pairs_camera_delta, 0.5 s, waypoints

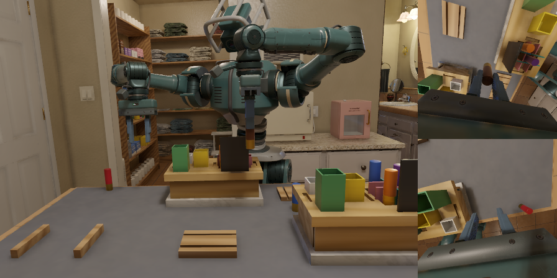R -217 -1 963, 4 100 5, -100 4 7, 41. L 105 -40 788, 4 98 18, 7 -18 98, 21. Base. Camera 365, -4 -98 -18

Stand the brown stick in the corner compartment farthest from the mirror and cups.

R: position x=-102 y=+33 z=+58 rotation rx=-5.5 ry=+0.4 rz=+1.0 grip=-1 | L: position x=+3 y=-53 z=+108 rotation rx=+0.7 ry=-0.3 rz=-0.1 grip=-20 | base forward=+0 left=+0 turn_left=+0.0
